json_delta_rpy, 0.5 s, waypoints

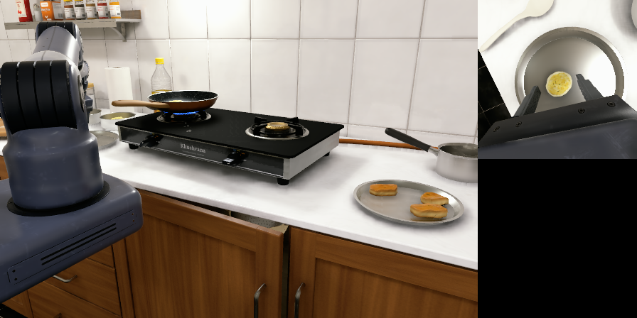R 460 633 918, 1 34 -94, 100 -2 0, 74. Base. Camera -238 -602 1242, 76 56 -33, 58 -81 -1

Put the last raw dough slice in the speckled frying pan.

{"arm": {"position": {"x": -0.6, "y": 0.6, "z": -35.6}, "rotation": {"roll": 0.2, "pitch": -0.1, "yaw": 0.3}}, "base": {"forward": -0.1, "left": 0.5, "turn_left": 0.0}}
